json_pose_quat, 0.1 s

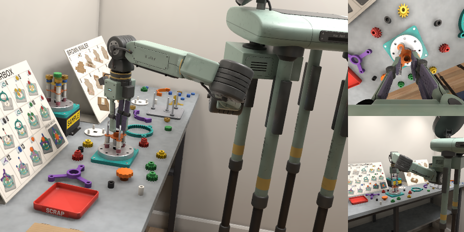R 591 78 110, 0 0 -100, -75 -66 0, 25. Base. Camera 694 1427 600, -19 -93 -31, -98 17 10
{"arm": {"position": [0.591, 0.078, 0.110], "rotation": [0.001, 0.912, -0.411, -0.001], "gripper": 0.025}, "base": [0.000, 0.000, 0.000]}

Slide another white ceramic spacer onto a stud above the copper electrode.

{"arm": {"position": [0.591, 0.080, 0.152], "rotation": [0.001, 0.914, -0.407, -0.001]}}
